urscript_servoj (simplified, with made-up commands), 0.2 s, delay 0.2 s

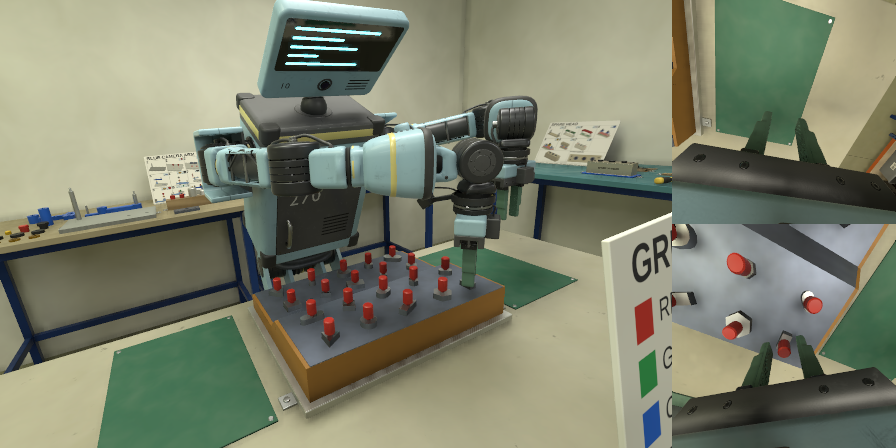R joints 116 -9 -92 49 -87 90 -160, 571 72 92, -1 1 -100, -61 79 1, 34. L joints 135 63 -106 112 -81 89 -132, 458 330 137, 0 1 -100, -1 100 1, 34. Torso joints 424. Base. Camera 965 -391 378, -86 43 -29, 47 88 -7
right: servoj([2.0290, -0.1495, -1.5988, 0.8561, -1.5204, 1.5632, -2.7906])
right: rq_move(176)
left: servoj([2.3545, 1.0941, -1.8470, 1.9460, -1.4117, 1.5559, -2.3026])
left: rq_move(176)
set_torso([0.424])
set_base([0.000, 0.000, 0.0000])

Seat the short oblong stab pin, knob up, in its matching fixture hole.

right: servoj([2.0900, -0.0724, -1.5661, 0.9603, -1.4890, 1.6180, -2.7032])
left: servoj([2.3546, 1.0926, -1.8469, 1.9463, -1.4115, 1.5560, -2.3009])
